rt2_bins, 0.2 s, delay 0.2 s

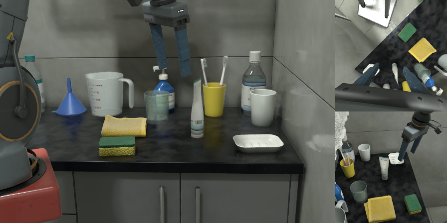R 464 374 227, 19 10 -98, -23 97 6, 88. Camera 59 -587 416, 36 89 -28, 93 -38 -2

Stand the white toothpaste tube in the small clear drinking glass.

0 140 135 123 135 110 147 135
